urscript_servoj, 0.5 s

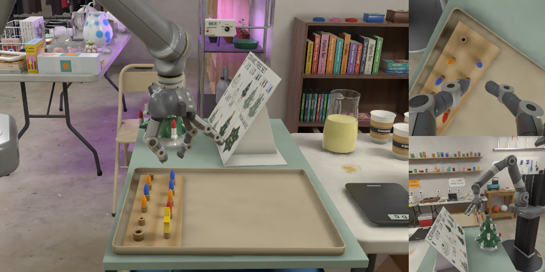R joints 7 20 -19 111 -1 59 -58, 524 -169 113, 5 8 -100, 99 15 6, 26, tips 0 -26 176, 30 125 157, 0 24 179, -30 124 157. Torso joints 674. Base. Camera 193 -1164 555, 36 86 -36, 93 -38 2
servoj([0.1219, 0.3469, -0.3247, 1.9408, -0.0141, 1.0240, -1.0205])
rq_move(211)
set_thumb([0.000, -0.026, 0.176])
set_index([0.030, 0.125, 0.157])
set_middle([0.000, 0.024, 0.179])
set_ring([-0.030, 0.124, 0.157])
set_torso([0.674])
set_base([0.000, 0.000, 0.0000])

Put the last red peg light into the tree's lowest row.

servoj([0.2183, 0.3596, -0.4085, 1.9771, -0.0284, 0.8918, -1.1933])
rq_move(210)
set_ring([-0.030, 0.124, 0.158])
set_base([0.000, 0.000, -0.0004])
